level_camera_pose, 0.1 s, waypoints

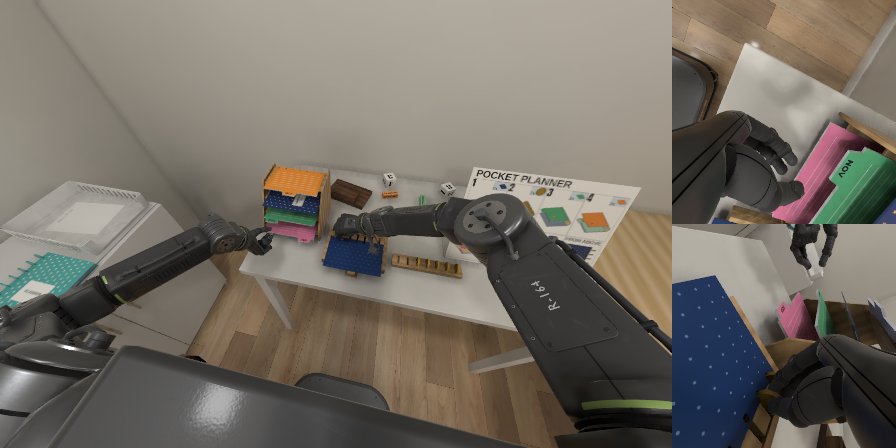R 26 622 458, -5 92 38, -98 -12 17, 0, tips 12 34 104, 20 47 105, 5 47 105, -9 36 47, -18 35 43. L -211 567 418, 49 35 79, 19 -94 30, 14, tips 13 -26 104, 20 -53 105, 5 -53 105, -9 -34 55, -18 -33 50. Base. Camera 1467, 0 78 63, 100 0 0
R506656364495592538402488517000t500500500i500500500m500500500r500500500l500500500 L447642355549535579519406530014t500500500i500500500m500500500r500500500l500500500 B500500500

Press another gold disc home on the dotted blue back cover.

R507655365496592538402489517000t502515494i498493497m499492496l501499500 L447642355549536579518407531013i500501500m500501500l500501500
